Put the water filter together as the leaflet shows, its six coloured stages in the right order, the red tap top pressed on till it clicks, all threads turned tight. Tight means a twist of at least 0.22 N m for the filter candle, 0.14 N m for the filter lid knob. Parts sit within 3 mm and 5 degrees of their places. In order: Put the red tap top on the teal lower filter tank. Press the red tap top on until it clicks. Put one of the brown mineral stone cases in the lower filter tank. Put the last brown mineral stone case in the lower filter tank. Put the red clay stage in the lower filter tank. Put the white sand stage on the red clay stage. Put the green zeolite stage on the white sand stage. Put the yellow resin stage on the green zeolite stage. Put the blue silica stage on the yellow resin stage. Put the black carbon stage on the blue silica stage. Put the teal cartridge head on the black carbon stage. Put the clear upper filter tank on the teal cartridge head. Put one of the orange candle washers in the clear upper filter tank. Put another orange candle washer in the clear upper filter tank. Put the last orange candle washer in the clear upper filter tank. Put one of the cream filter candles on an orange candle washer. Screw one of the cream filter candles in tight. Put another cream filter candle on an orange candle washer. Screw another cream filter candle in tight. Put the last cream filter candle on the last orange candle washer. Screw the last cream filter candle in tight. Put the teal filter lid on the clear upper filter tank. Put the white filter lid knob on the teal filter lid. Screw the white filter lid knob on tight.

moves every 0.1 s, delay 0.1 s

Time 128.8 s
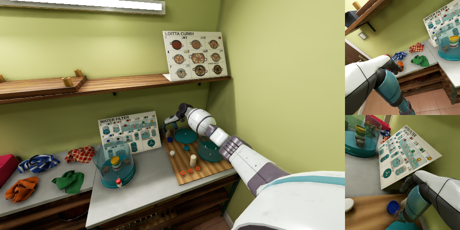C531 R495663453500600501404500528061t521517653i534598655m509599655e573607349 L356616281500600501555500417119t521513652i530370654m506370654e362596148 E467531

R500534501
R499535501
R499531500
R500522500
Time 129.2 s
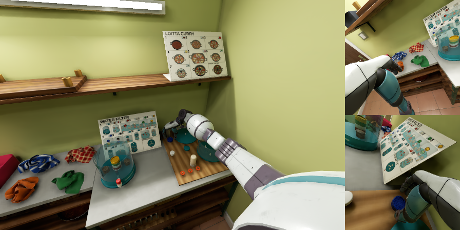C531 R495677453500600500404500528061t521517653i534598655m509599655e568611348 L356616281500600500555500417119t521513652i530370654m506370654e362596148 E467531

R500511500
hold
hold
hold
hold
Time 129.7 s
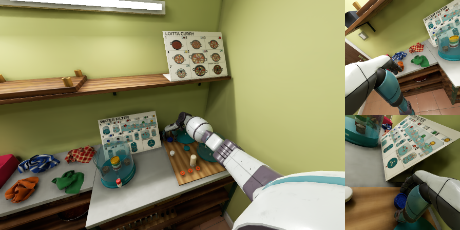C531 R495680453500600501404500528061t521517653i534598655m509599655e567612348 L356616281500600501555500417119t521513652i530370654m506370654e362596148 E467531

Rt500504500i500496500m500496500
Rt500506500i500495500m500495500
Ri500495500m500495500
Rt500504500i500495500m500495500
Rt500504500i500494500m500495500
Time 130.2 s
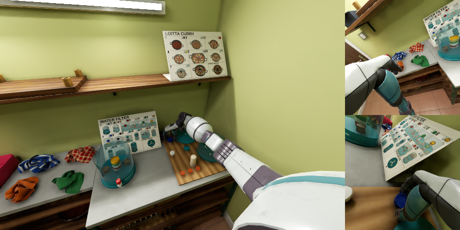C531 R495680453500600501404500528049t522523654i534592655m509593655e567612348 L356616281501600501555500417119t521513652i530370654m506370654e362596148 E467531

Rt500504500i500494500m500495500
Rt500500499i500498500m500495500
Rt500499500i500500499m500495500
Rt500503499i500498499m500499499
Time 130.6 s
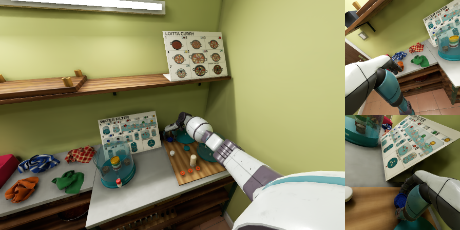C531 R495680453500600501404500528045t521522653i534589655m509587655e567612348 L356616281501600501555500417119t521513652i530370654m506370654e362596148 E467531

Rt500509499i499496499m500499499
Rt501513498i499494499m500498498
R500499500t501513499m500496499
R500493500
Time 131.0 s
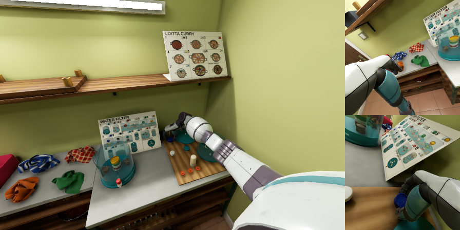C531 R495680453500600501404500528043t521525653i534588654m509588654e567611348 L356616281501600501555500417119t521513652i530370654m506370654e362596148 E467531

R500484500t501511498i499493499
R499472499m500495499
R498462495
R493455487500501500500e523492500
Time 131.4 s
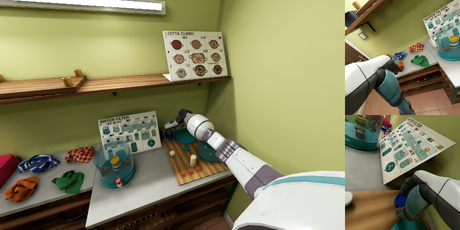C531 R495669452500600501404500528042t521525653i534588654m509588654e572610348 L356616281501600501555500417119t521513652i530370654m506370654e362596148 E467531

R488453477500502500500
R481456466499503500500
R474460458499503500500
R468467453499504501500
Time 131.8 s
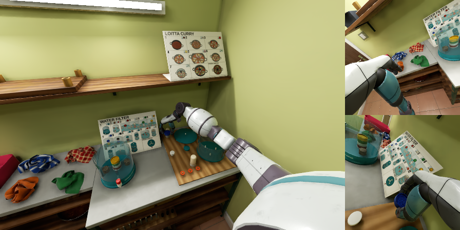C531 R487649439501600502405500532042t521525653i534588654m509588654e582608346 L356616281501600501555500417119t521513652i530370654m506370654e362596148 E467531

R464472452499505501500
R461477452499506500500
R458480453499506500500
R455484454499506501500
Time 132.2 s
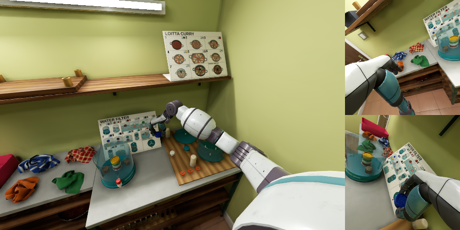C531 R471639418500600501409500541042t521525653i534588654m509588654e584611344 L356616281500600500555500417119t521513652i530370654m506370654e362596148 E467531

R453485456500506501500
R450485458500507500500
R448485461499507500500
R445486464499506500500
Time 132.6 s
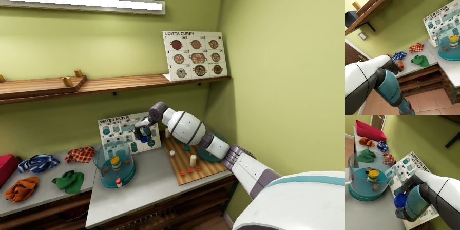C531 R449632399500600501414499550042t521525653i534588654m509588654e571616344 L356616281500600500555500417119t521513652i530370654m506370654e362596148 E467531

R444488467500505500500
R443490469500505500500
R444493472500505500500
R450499477500504501500
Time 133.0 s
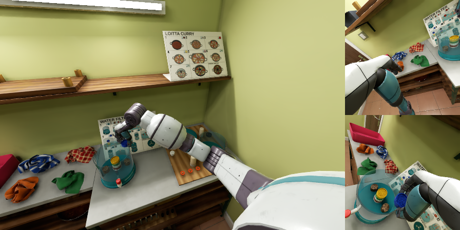C531 R425628385500600500418500557042t521525653i534588654m509588654e548618344 L356616281500600500555500417119t521513652i530370654m506370654e362596148 E467531

R459504483500503501500
R474510490
R487512495
R496509498
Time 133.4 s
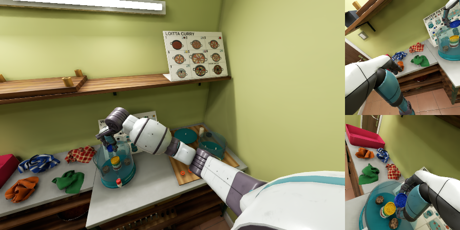C531 R412631380500600500420500559042t521525653i534588654m509588654e538620342 L356616281501600500555500417119t521513652i530370654m506370654e362596148 E467531

R499503500
hold
hold
hold
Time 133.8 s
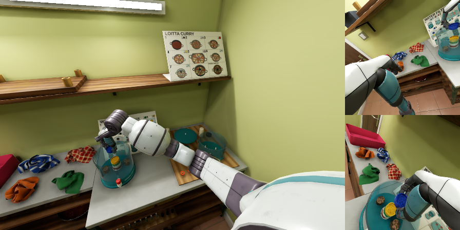C531 R411632380499600500420499559042t521525653i534588654m509588654e537621342 L356616281500600501555500417119t521513652i530370654m506370654e362596148 E467531

R501500500501501500500
hold
R500500500500500500500
hold
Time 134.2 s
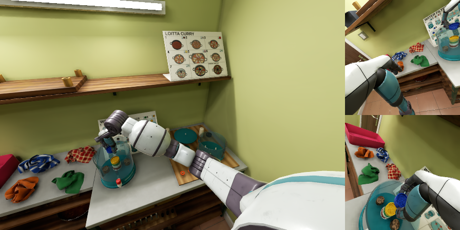C531 R412632380499600501420499560042t521525653i534588654m509588654e537621341 L356616281501600501555500417119t521513652i530370654m506370654e362596148 E467531

hold
R501511500
R501523499
R501532499
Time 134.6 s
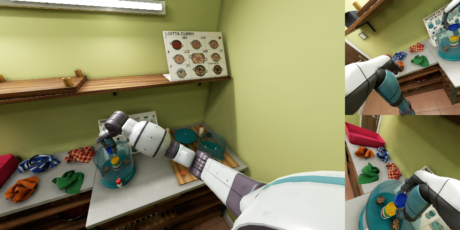C531 R412637380500600501420499560042t521525653i534588654m509588654e538623340 L356616281501600500555500417119t521513652i530370654m506370654e362596148 E467531

R501532500
R501528500e507507495
R500519500
R500511500
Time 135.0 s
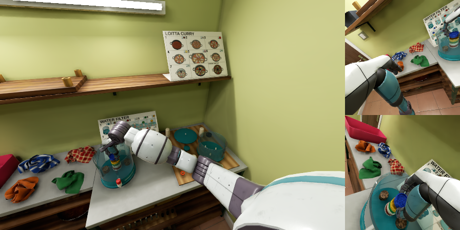C531 R412649379500600501420499560042t521525653i534588654m509588654e541626337 L356616281500600501555500417119t521513652i530370654m506370654e362596148 E467531

R500509499
R500505500
hold
hold
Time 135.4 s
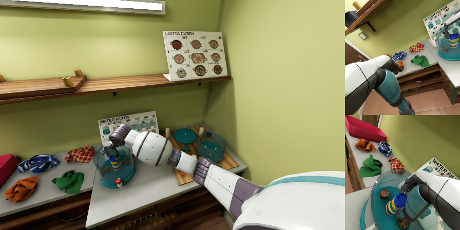C531 R412651380499600501420499560042t521525653i534588654m509588654e541627337 L356616281500600501555500417119t521513652i530370654m506370654e362596148 E467531

hold
hold
R500500499
hold
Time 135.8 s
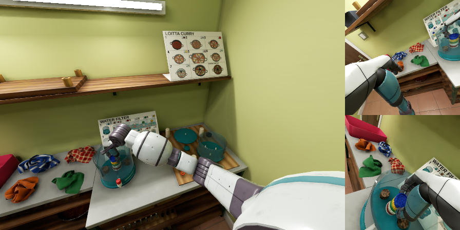C531 R412651379499600501420499560042t521525653i534588654m509588654e541627337 L356616281501600501555500417119t521513652i530370654m506370654e362596148 E467531

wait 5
Rt501505499i500496499m500498499
Rt501500500i500499500m500499500
Rt500499500i500501500m500501500
hold
Rt499500500i500502500m500502500
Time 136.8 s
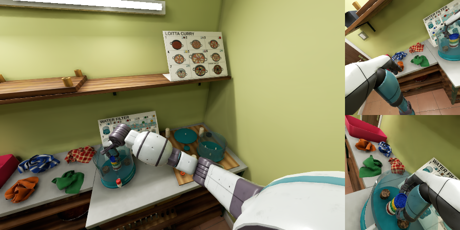C531 R412651379499600501420499560046t521523653i534589654m509589655e541627337 L356616281501600501555500417119t521513652i530370654m506370654e362596148 E467531

R500499500t500499500m500502500
R500496500t500495500i500506500m500505500
R501492499t500493500i500508500m500509500
R502484500t500495500m500507500
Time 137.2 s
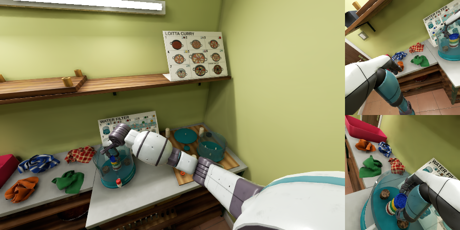C531 R412649379499600501420499560055t521519653i534595655m509594655e541627337 L356616281501600501555500417119t521513652i530370654m506370654e362596148 E467531

R504477502500501500500t500499500
R510470505500502500500
R518468509500503500500
R529470515500506500500
